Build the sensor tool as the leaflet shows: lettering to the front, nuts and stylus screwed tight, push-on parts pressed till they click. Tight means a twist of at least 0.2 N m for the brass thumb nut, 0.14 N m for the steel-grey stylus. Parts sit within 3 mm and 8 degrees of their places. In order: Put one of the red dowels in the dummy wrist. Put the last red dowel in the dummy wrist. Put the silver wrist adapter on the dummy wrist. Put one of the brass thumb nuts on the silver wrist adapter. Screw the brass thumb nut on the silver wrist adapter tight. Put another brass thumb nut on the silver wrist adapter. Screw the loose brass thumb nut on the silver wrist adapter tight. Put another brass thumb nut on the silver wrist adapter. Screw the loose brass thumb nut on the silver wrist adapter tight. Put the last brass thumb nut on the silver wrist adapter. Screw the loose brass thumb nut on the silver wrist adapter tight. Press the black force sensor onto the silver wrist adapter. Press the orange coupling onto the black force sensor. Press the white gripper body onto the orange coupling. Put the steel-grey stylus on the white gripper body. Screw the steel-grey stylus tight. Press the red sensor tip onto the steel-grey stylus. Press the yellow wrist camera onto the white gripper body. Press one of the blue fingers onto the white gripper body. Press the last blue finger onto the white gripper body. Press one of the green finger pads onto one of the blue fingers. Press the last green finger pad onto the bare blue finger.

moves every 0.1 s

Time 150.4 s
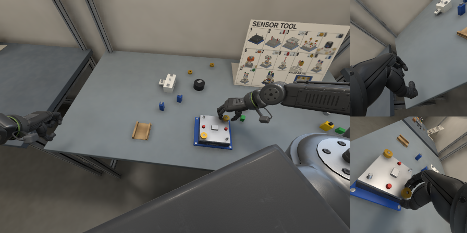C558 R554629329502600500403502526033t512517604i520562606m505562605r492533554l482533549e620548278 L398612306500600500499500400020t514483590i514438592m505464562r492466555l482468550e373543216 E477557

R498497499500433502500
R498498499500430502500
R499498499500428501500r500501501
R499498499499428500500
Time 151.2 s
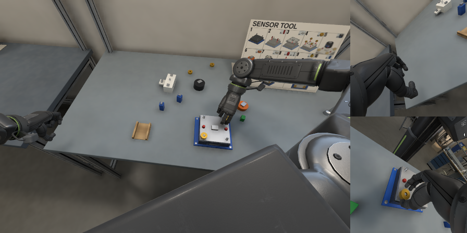C558 R553628329498600500455499411033t512517604i520562606m505562605r492534555l482533550e605552304 L398612306500600500499500400020t514483590i514438592m505464562r491466555l482468550e373543215 E477557

R503498500501457498500e467468533
R504498500501461498500e469469528
R503499500501473498500e476478520
R503499500500485498500
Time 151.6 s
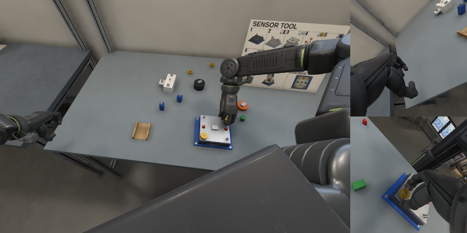C558 R553628329499600500500500400033t512517604i520562606m505562605r492534555l482533550e596543313 L398612306500600500499500400020t514483590i514438592m505464562r491466555l482468550e373543215 E477557

R502499499500494499500
hold
hold
R500499499
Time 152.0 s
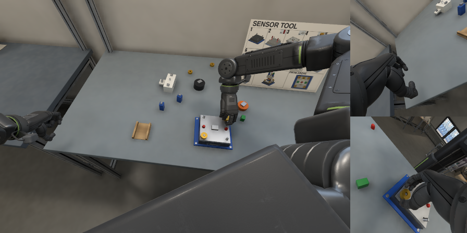C558 R554628329500600500509500400033t512517604i520562606m505562605r492534555l482533550e595542314 L398612306500600500499500400020t514483590i514438592m505464562r492466555l482468550e373543215 E477557

Rt500503500i500496500m501497500
R500499499500501500500t500505500i500494500m501495500
R500500499500502500500i500494500m500495500
Rt500504500i500494500m500495500
